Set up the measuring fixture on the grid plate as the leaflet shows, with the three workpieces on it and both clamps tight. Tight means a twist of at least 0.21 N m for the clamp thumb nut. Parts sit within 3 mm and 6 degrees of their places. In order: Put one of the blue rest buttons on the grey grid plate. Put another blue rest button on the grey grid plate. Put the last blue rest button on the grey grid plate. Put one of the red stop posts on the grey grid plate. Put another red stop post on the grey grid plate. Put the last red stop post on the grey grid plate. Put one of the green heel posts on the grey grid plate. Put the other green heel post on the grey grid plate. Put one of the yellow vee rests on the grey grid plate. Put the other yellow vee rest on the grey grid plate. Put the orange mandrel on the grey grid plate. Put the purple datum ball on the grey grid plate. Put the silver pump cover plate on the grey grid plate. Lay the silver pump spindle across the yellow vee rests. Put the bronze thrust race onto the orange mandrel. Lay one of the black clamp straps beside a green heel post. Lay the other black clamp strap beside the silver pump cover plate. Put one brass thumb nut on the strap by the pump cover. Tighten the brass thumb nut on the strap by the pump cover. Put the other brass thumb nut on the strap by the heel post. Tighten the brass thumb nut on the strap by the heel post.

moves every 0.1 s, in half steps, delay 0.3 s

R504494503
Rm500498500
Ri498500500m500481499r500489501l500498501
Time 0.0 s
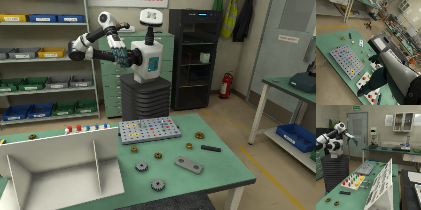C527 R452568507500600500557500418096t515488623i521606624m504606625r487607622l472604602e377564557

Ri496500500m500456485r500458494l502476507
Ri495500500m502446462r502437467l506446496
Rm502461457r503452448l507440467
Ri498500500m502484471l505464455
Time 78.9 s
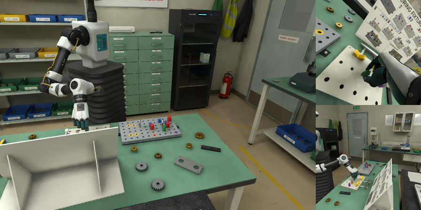C527 R413641462500600500528500404005t515532624i516559625m507544569r490540561l479539556e343614529

R602450534500488502500m500500497l500501498
R600456533500488500500
R602458534500488500500r499501499l500501499
R602464536500490500500
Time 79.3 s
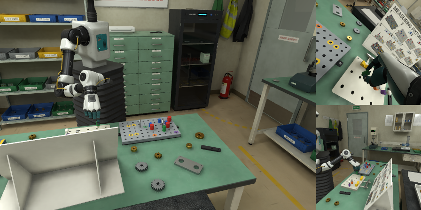C527 R433630468500600500535500406006t515532624i516560625m507544565r491541558l479540553e371622535

R606468536500490500500
R606478536498490500500r500501499
R608488536498488500500
R604508538500488500500
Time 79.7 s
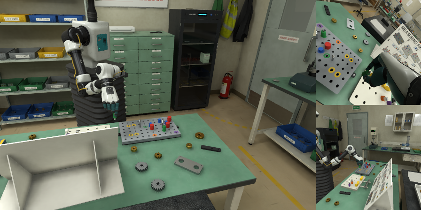C527 R454623474500600501542501409006t515532624i516560625m507544564r490541557l478541552e398619543

R598528535500490498500
R583552529500490498500t501510497i501491497m500501499r500501500
R558570521498490498500t502512497i502489497l500501499
R532574515498490500500t502513496i502488496r500501499
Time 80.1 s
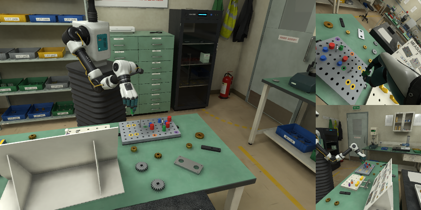C527 R473623480499600501549501413006t515532624i516560625m507544564r490542557l478541552e414613552

R515562508500488498500t502515496i502486495
R504538503500490498500t502516495i503484494
R498518502t501514496i502486495
Rt501509497i501491497m500500499
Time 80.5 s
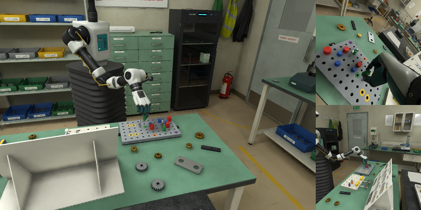C527 R484637484499600500555501417005t516532624i516560625m507545563r490543556l478542551e415613555

Rt501507498i501493498
Rm499500500
Rm500500501
Rr500500501l501499501
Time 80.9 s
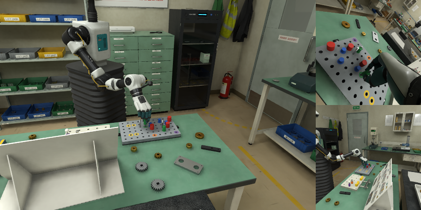C527 R485641484500600500558500418006t515532624i516560625m507545562r490543556l478542551e413614555

hold
hold
hold
hold
R500500502
